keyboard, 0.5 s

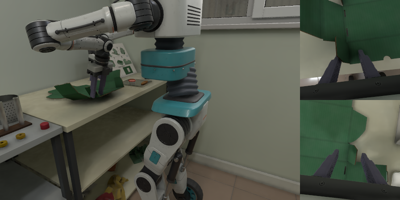R -354 280 1245, -27 95 15, 48 0 88, 64. L -278 299 962, -27 95 15, 48 0 88, 48. Base. Camera 1143, 0 33 94, 100 1 0

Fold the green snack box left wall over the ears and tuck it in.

R> a5 f11 s1
